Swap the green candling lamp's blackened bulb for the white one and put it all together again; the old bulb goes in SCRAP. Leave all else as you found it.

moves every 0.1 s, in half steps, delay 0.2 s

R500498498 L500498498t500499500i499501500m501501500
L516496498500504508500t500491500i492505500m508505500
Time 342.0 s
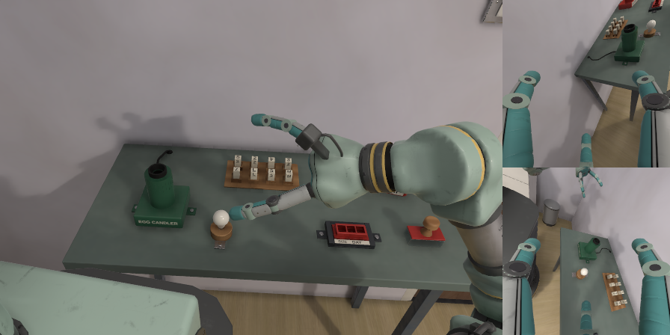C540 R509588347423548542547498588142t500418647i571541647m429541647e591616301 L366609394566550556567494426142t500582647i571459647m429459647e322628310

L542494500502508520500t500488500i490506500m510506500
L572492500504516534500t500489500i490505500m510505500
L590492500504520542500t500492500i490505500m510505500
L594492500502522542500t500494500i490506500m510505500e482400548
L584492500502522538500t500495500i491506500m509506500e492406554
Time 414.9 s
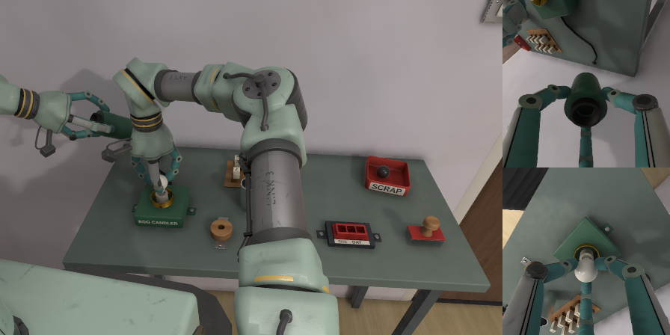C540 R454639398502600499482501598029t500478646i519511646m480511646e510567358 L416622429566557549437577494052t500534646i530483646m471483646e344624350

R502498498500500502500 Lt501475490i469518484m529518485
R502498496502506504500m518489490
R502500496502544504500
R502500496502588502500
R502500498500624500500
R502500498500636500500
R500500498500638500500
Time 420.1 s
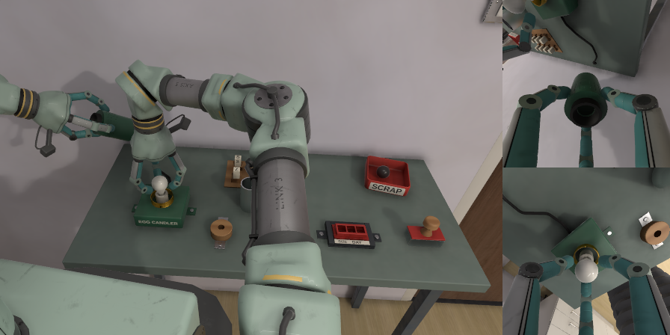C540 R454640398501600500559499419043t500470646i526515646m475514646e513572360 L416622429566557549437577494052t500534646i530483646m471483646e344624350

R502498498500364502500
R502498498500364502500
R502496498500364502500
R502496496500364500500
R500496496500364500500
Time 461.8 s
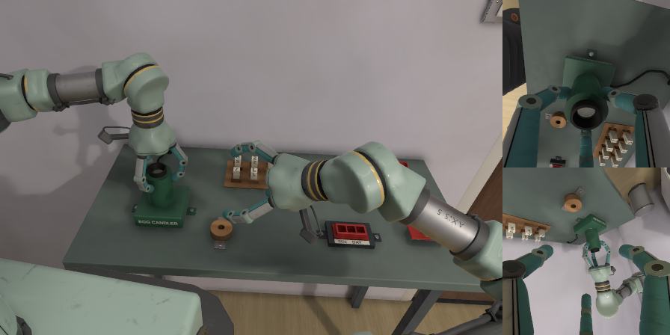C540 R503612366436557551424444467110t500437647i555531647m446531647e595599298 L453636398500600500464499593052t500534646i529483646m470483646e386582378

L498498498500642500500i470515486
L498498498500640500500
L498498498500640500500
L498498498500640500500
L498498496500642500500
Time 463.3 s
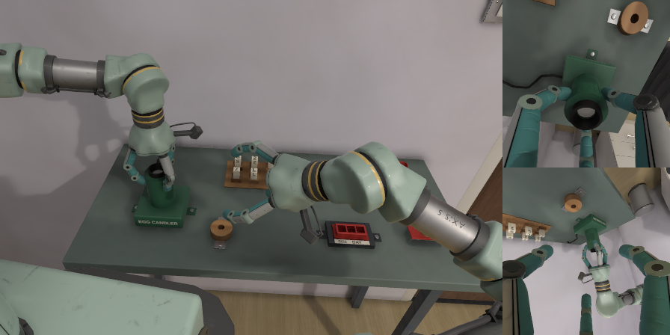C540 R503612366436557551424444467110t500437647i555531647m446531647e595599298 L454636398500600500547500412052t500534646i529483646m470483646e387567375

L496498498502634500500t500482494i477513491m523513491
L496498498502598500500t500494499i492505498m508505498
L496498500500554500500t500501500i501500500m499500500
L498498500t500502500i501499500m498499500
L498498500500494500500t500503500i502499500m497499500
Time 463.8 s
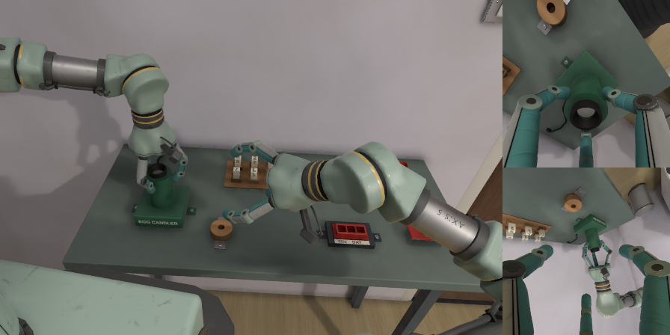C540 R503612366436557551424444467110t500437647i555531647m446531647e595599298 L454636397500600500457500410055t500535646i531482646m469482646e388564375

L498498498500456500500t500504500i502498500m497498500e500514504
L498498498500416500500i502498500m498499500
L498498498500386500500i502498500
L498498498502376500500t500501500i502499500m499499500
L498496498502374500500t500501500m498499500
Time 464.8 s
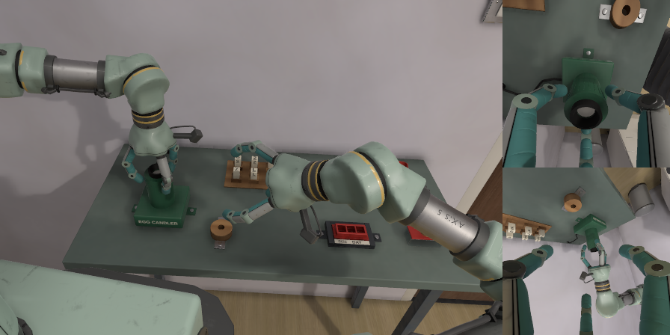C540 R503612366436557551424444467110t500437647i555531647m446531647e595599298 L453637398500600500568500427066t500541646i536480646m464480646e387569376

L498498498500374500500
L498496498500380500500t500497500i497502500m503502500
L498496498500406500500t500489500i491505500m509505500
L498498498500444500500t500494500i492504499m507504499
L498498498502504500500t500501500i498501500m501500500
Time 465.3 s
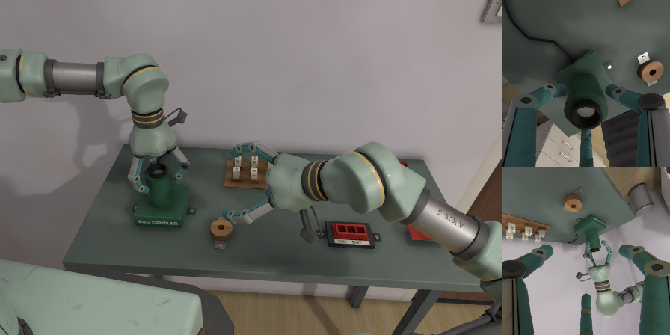C540 R503612366436557551424444467110t500437647i555531647m446531647e595599298 L454636398500600500600500510063t500539646i534481646m466480646e387572377

L496498498500554500500t500494498i491504497m507505498
L498498498500588500500t500483495i480511493m520511493e504496500
L498498498500594500500t500474491i471518486m530517486
L498498498500568500500t500474490i471518485m530516485
Li471519485
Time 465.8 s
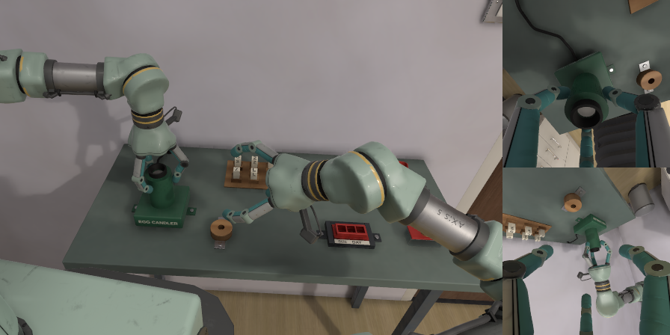C540 R503612366436557551424444467110t500437647i555531647m446531647e595599298 L454637398500600500599500485052t500534646i529482646m470484646e387571376

hold
hold
hold
L498496498500516500500
L498496498500534500500
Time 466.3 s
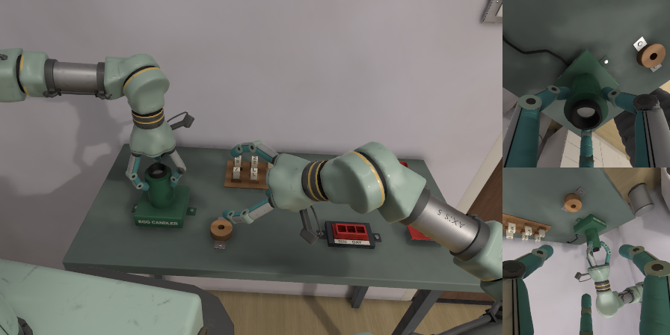C540 R503612366436557551424444467110t500437647i555531647m446531647e595599298 L454637398500600500595500470052t500534646i529482646m471483646e387571376

L498498498500548500500
L498498498500552498500
L498498498500552498500i472520485
L498496498500552500500
L498498498500552500500
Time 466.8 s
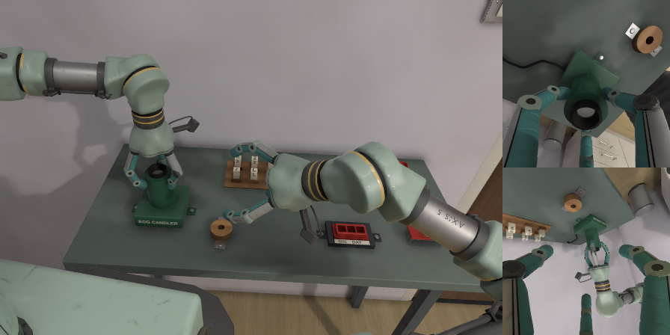C540 R503612366436557551424444467110t500437647i555531647m446531647e595599298 L454637398500600500582500443052t500534646i529482646m470484646e387569376

L498498498500552500500
L498498498500552500500
L498498498500552500500
L498498498500552500500i473522486m531514486
L498498498500550500500
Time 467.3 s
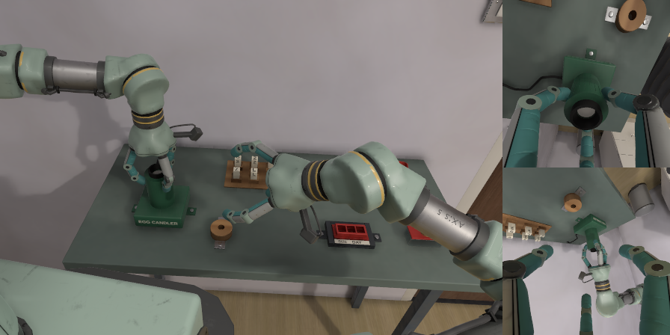C540 R503612366436557551424444467110t500437647i555531647m446531647e595599298 L454637398500600500552500415052t500534646i528481646m469486646e387568376

L498498498500542500500i476525486m533511486
L498498498500498500500i478528485m535508485
Li480531485m536505485
hold
hold
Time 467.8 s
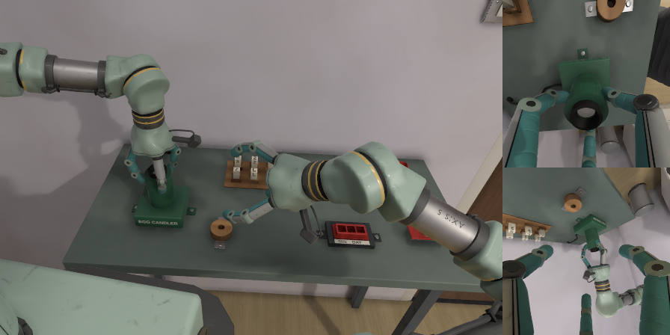C540 R503612366436557551424444467110t500437647i555531647m446531647e595599298 L453637398500600500544500410052t500534646i527479646m469488645e387567376

Li477530485m534506486
Lt500478492i476526486m531509487
Lt500490497i490513496m514504496
Lt500501500i500500501m500500501
Lt500502500i502499500m499499500
Lt500502500i503499500m498498500
Lt500503500i503499500m498498500
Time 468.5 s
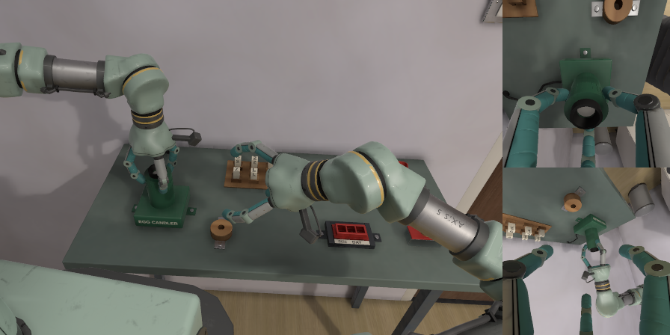C540 R503612366436557551424444467110t500437647i555531647m446531647e595599298 L453637398500600500544500410056t500536646i529478646m467487646e387567376

Li503499500m499498500
Li502499500
L498496498i501500500
L496476498t500509500i509497500m492493500
L496446498t500518500i517494500m485488500
L492414496502500498500t500524500i522490500m479484500
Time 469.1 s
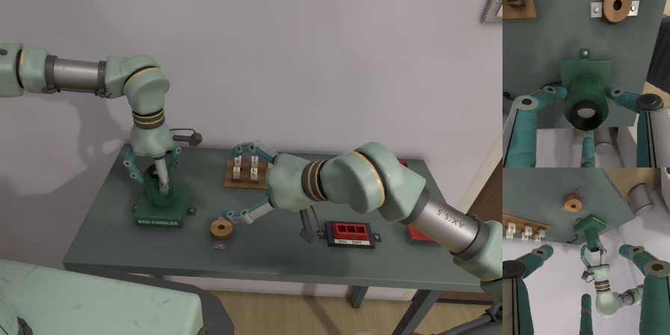C540 R503612366436557551424444467110t500437647i555531647m446531647e595599298 L454636398499600500543500410066t500541646i534477646m464483646e388567376

L484394494504500494500t500520500i519491500m483487500
L462402488512500488500
L436426484520500478500
L414456478526500472500
L404476478530500470500
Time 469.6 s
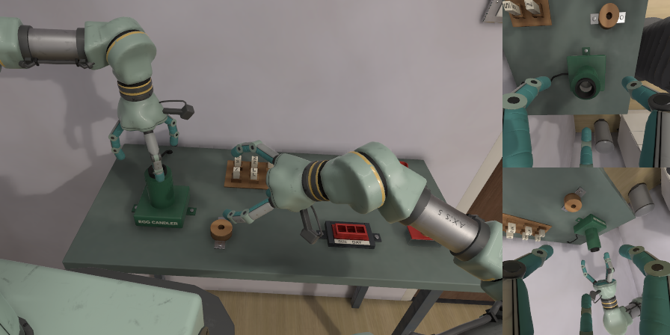C540 R503612366436557551424444467110t500437647i555531647m446531647e595599298 L447617396508599508543504410119t500568646i559466647m442467647e379557370

L404486476530500470500
L408490478530500470500
L410492476528500468500
L410494478528500468500
L408494476528500470500
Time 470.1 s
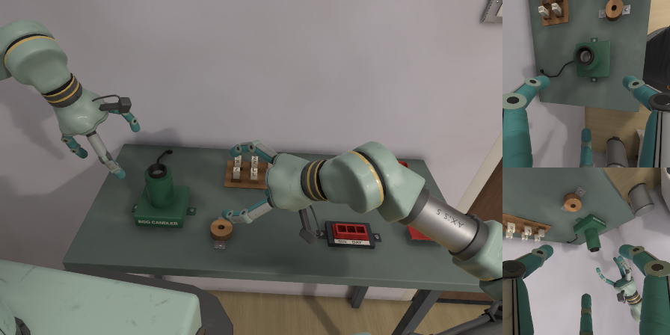C540 R503612366436557551424444467110t500437647i555531647m446531647e595599298 L430614393528592528545513412119t500568646i559466647m442466647e346565356

L408494478530500470500
L408494478530500470500
L410496478530500470500
L414496478528500470500
L420494480526500472500
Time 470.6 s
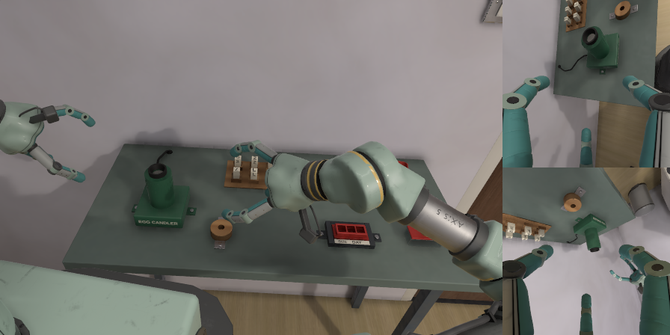C540 R502612366436557551424444467110t500437647i555531647m446531647e595599298 L411613389547575546549521415119t500568646i559466647m442466647e321580330

L432494484522500476500
L446496486518500482500
L466496490512500488500
L482498494
hold
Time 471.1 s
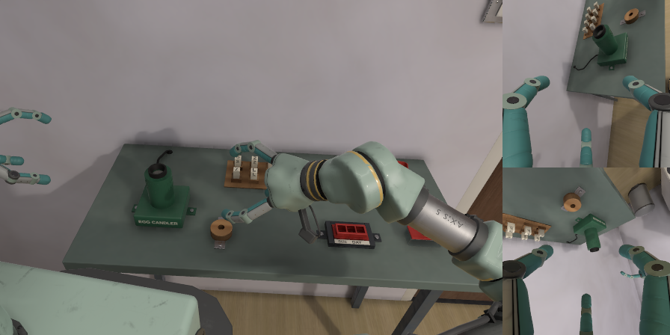C540 R502612366436557551424444467110t500437647i555531647m446531647e595599298 L397612386558558557553526419119t500568646i559466647m442466647e312589305

hold
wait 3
L502496498
L504496498
hold
L504498496
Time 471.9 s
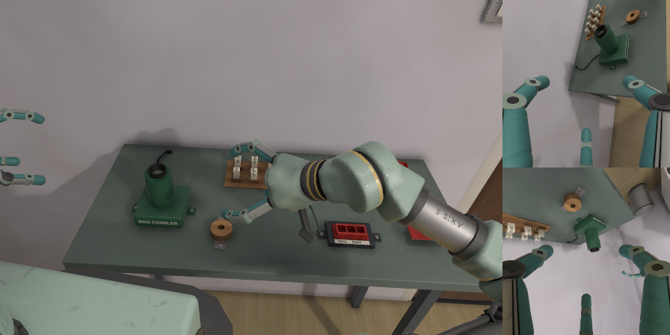C540 R502612366436557551424444467110t500437647i555531647m446531647e595599298 L397612386559557557553526419119t500568646i559466647m442466647e312589304

hold
hold
L500498498
hold
hold
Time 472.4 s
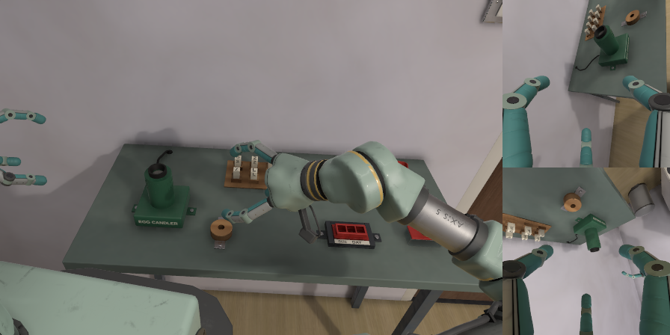C540 R502612366436557551424444467110t500437647i555531647m446531647e595599298 L397612385559557557553526419119t500568646i559466647m442466647e312589304

hold
hold
hold
hold
hold
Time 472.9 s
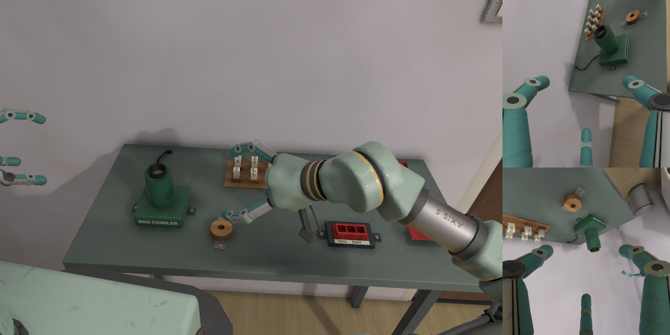C540 R502612366436557551424444467110t500437647i555531647m446531647e595599298 L397612385559557557553526419119t500568646i559466647m442466647e312589304

done
